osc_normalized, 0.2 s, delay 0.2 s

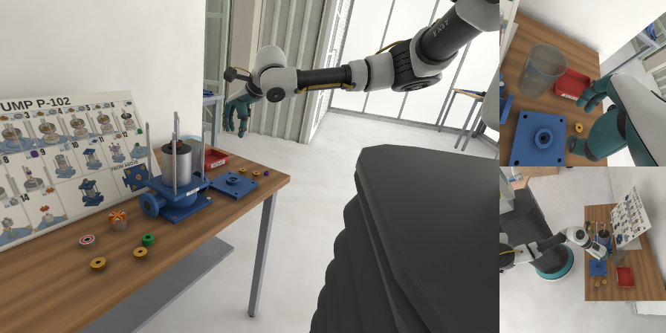R 400 -553 193, 1 0 -100, 73 -68 1, 42, tips 15 18 124, 23 76 125, 6 75 125, -10 40 66, -21 39 59. Base. Camera 218 204 435, 15 -90 -42, -97 -21 10

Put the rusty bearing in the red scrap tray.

[0.147, 0.190, 0.138, -0.001, 0.005, 0.214, 0.11, 0.000, 0.000, 0.000, 0.000, 0.000, 0.000, 0.000, 0.000, 0.000, 0.000, 0.000, 0.000, 0.000, 0.000, 0.000, 0.000, 0.000, 0.000]
